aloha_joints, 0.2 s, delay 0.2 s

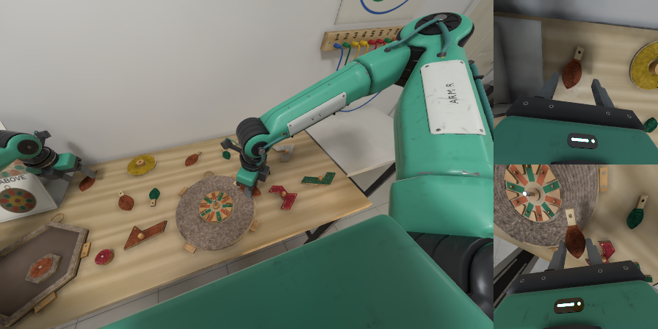R joints 115 37 -120 133 -84 66 43, 401 -136 892, 0 1 -100, 71 -70 -1, 39. L joints 89 59 -97 85 85 -68 -159, 683 440 850, 24 -3 -97, -9 -100 1, 66. Torso joints 555. Base. Camera 129 -25 1343, 62 -22 -75, -33 -94 0
[1.549, 1.037, -1.695, 1.480, 1.487, -1.195, -2.769, 0.60, 2.011, 0.651, -2.091, 2.315, -1.465, 1.158, 0.757, 0.36, 0.555, 0.000, 0.000, 0.000]

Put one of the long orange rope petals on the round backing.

[1.550, 1.037, -1.695, 1.480, 1.487, -1.195, -2.768, 0.60, 1.972, 0.466, -2.043, 2.380, -1.512, 1.109, 1.163, 0.34, 0.555, 0.000, 0.000, 0.000]
